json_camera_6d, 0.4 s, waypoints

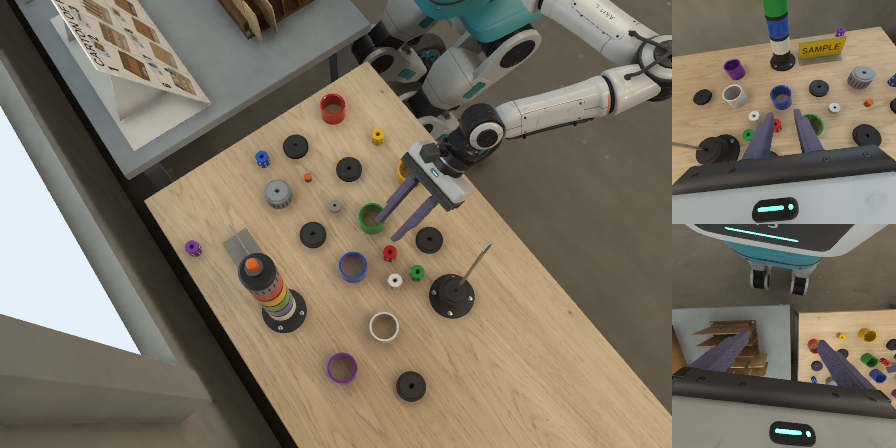R 18 -523 1062, 4 33 94, 41 85 -31, 128. L 105 3 1089, -53 64 55, -60 -75 28, 37. Base. Camera 1132, -4 -32 -94
{"right": {"position": [0.018, -0.523, 1.062], "rotation": [0.909, -0.405, 0.099, 0.414, 0.855, -0.313], "gripper": 0.128}, "left": {"position": [0.105, 0.003, 1.089], "rotation": [-0.593, 0.180, -0.784, -0.602, -0.746, 0.284], "gripper": 0.037}, "base": [0.000, 0.000, 0.000]}

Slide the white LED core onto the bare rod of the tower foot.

{"right": {"position": [0.017, -0.523, 1.062], "rotation": [0.909, -0.404, 0.098, 0.414, 0.855, -0.313], "gripper": 0.128}, "left": {"position": [0.123, 0.082, 1.085], "rotation": [-0.541, 0.240, -0.806, -0.689, -0.676, 0.261], "gripper": 0.037}, "base": [0.000, 0.000, 0.000]}
